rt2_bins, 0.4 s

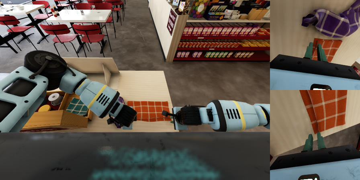R 338 -229 41, 31 0 -95, 95 -2 31, 16. L 342 36 42, 32 0 -95, 95 -1 32, 16. Base. Head 0 52. Camera 106 0 623, 62 0 -78, 0 -100 0

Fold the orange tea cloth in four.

0 126 132 152 130 160 120 218 133 128 150 126 159 135 218 128 128 128 128 128
